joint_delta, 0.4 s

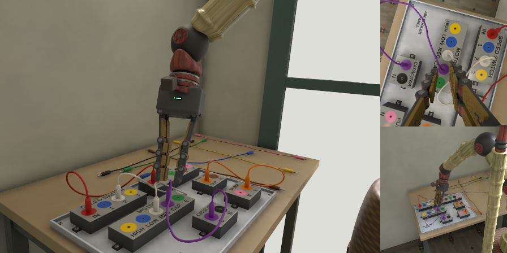R joints -29 18 23 95 27 47 74, 486 361 98, -15 30 -94, 90 44 -1, 22. Torso joints 140. Camera 107 736 316, 65 -73 -22, -74 -67 6

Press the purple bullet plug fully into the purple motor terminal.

R488507509504494474509496
